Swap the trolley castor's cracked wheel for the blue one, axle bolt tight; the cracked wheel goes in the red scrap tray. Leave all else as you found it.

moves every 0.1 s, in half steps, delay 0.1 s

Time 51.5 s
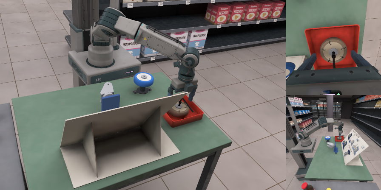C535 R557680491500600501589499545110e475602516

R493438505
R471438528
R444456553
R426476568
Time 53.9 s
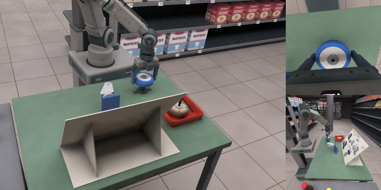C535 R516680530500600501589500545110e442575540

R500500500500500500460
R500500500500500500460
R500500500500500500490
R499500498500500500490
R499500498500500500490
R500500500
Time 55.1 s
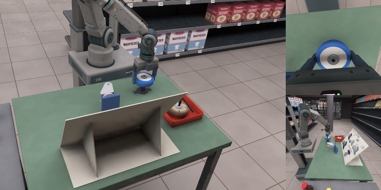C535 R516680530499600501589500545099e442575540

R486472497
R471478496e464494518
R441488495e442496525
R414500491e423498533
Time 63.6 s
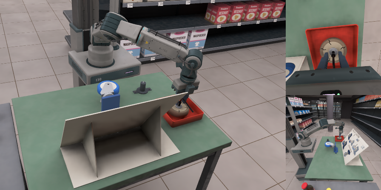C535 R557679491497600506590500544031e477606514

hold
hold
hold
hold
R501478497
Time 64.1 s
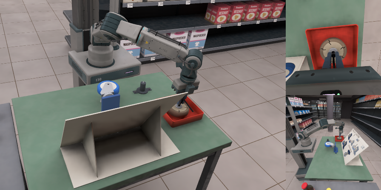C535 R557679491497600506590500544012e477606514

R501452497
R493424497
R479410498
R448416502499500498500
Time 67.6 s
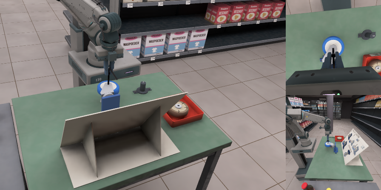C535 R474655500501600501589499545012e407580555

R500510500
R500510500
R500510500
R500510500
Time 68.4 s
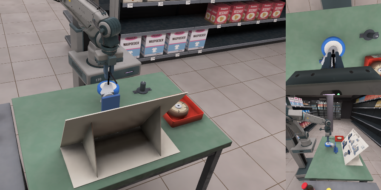C535 R474660500501600501590499545012e407580553

R501510502
R500510500e493508493
R500510500e493510493
R500510500e497504495
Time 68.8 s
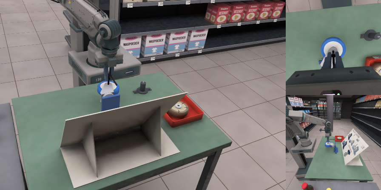C535 R474662501501600501590499545012e407581552

R500510500e501502497
R500510500e501502497
R500510500e501502497
R500510500
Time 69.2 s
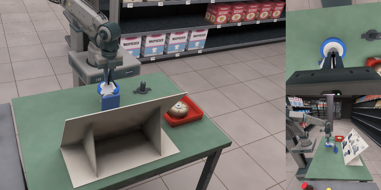C535 R475665500501600501590499545012e406582551

R500510500
R500510500
R500508500
hold
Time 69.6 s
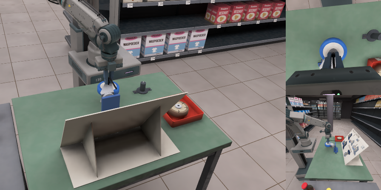C535 R474667500501600501590499545012e406583550

hold
R500500500
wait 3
R500500500500500500513
R500502500
hold
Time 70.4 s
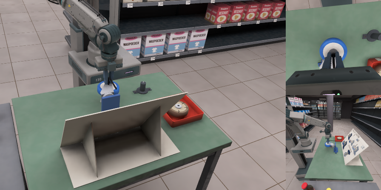C535 R474667500501600501589499545025e406583550

hold
R497494507
R490484521
R487474534
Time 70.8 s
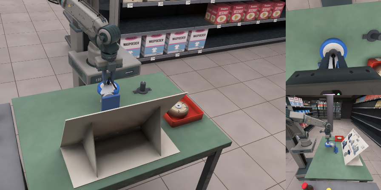C535 R474667501501600501590499545025e406583551

R496470539498500501500
R512476535
R531488527
R537496515e519492489
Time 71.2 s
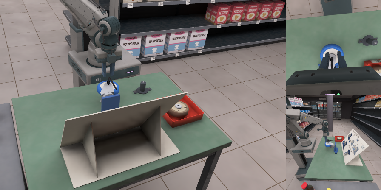C535 R473662508501600500590499545025e405579559

R525500507
hold
hold
hold
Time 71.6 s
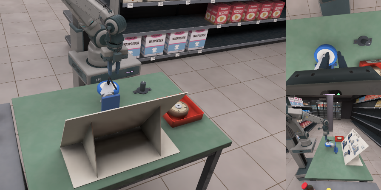C535 R479661511500600500589500545025e408578557

R519500485500500500476
R536500468
R536500451
R522500441
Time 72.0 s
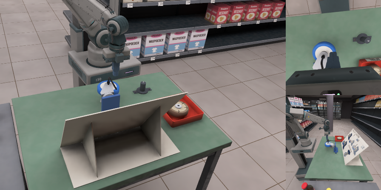C535 R483661508500600500589499545000e412577553

R505500443e512520460
R494502453e500520471
R484500463
R477500470
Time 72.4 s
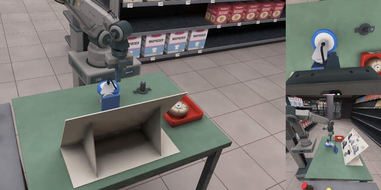C535 R485661496500600501589499545000e415581545

R469500476
R462500480
R449500489
R437500504
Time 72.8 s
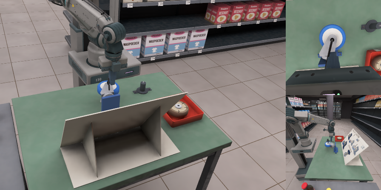C535 R478661490501600501590499545000e412583545

R435500533
R446500559e456490567
R476500578e468486563
R507500580e489482551
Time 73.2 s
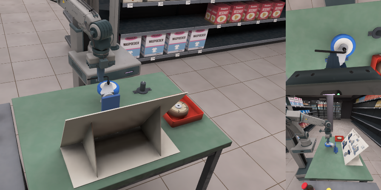C535 R465661496501600500590499545000e403582556

R544500567e516478523
R570500544e537478494
R579500506e554484465
R577500474e559492445
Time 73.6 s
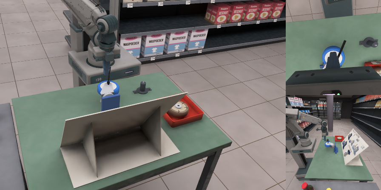C535 R473661510500600500589500545000e406577561

R555500442e548506435
R527500423e530520438
R489502420
R457502430
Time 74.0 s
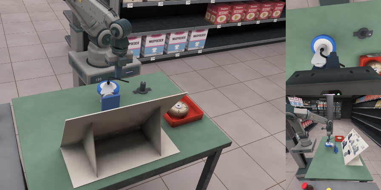C535 R485661500500600501589500545000e416578549

R431500460
R418500491
R426500530
R443500559e457488568
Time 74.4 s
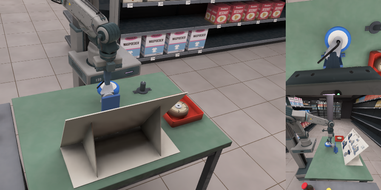C535 R472661491501600501590499545000e410581549

R477498576e472484565
R510500581e493480553
R544500567e517478525
R568500543e537478494
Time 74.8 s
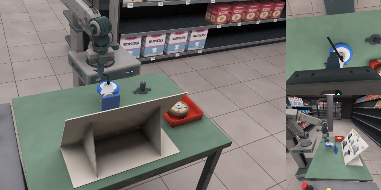C535 R466661505500600500589500545000e404578563

R579500506e553484464
R578500473e558494443
R554500441e545510435
R526500421
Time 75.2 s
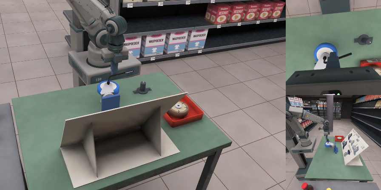C535 R482661508500600500589500545000e414574557

R489500420
R458502432
R429502461
R417500492
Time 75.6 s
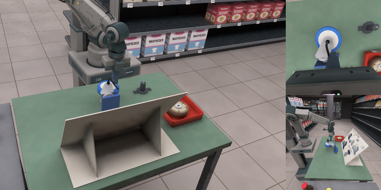C535 R481662492500600501589499545000e416579547

R424500531
R442500557e459488567
R472500565
R495500559
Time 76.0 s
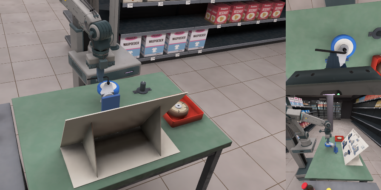C535 R465662497501600500589499545000e406578558

R510500546
R513500533
R509500516
hold
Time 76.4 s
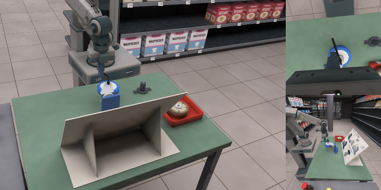C535 R466662507500600500589500545000e406575565

hold
R515498511
R533498523
R552500520e527490486
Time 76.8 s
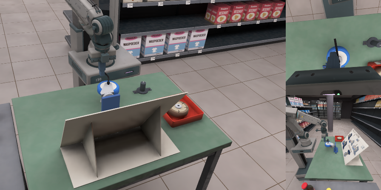C535 R466662508500600500589500545000e407575566

R562500506e537492469
R567500478e547496453
R563500454e548504440
R538502432
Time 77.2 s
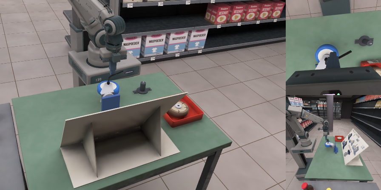C535 R480662509500600500589500545000e415573560

R509502421
R474500428
R446500443
R426500474
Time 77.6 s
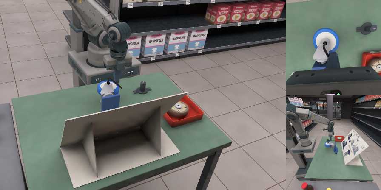C535 R483662494500600501589499545000e419577548

R420500504
R432500539
R451500563e467484569
R485500576e481482564
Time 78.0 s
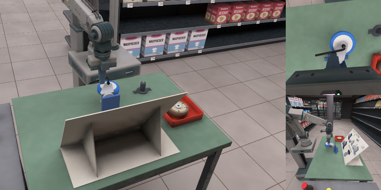C535 R467662494501600500589499545000e410577556

R517500578e501480550
R548500562e522478521
R569500537e539480493
R577500503e551488465
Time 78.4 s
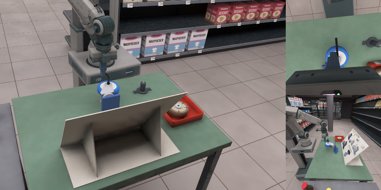C535 R469662509500600500589500545000e410573566

R576500472e552498445
R552500442e541512436
R525502424e523522435
R491502424e499526450
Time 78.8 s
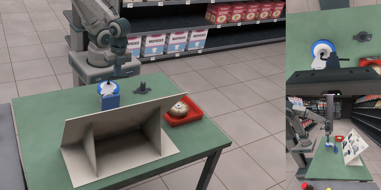C535 R484662504500600500589500545000e420572556

R462500431
R434500458
R422500486
R424500521
